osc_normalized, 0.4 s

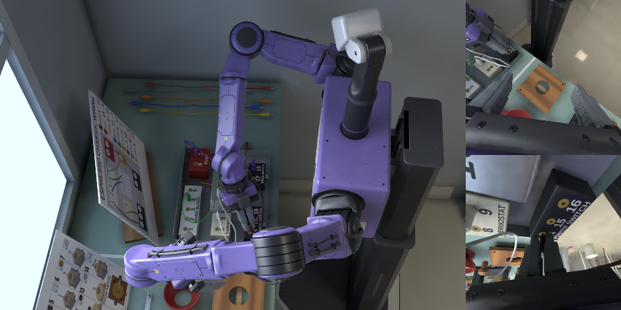R 298 102 67, -31 44 -84, -82 -57 0, 10. L 361 323 249, -59 -39 -71, -55 83 0, 94. Base. Camera 164 906 1624, 11 -55 -83, -99 -15 -3

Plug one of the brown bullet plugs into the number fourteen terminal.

[0.004, 0.003, -0.023, 0.006, -0.004, 0.002, 1.00, 0.000, 0.000, 0.000, 0.000, 0.000, 0.000, -1.00, 0.000, 0.000, 0.000]
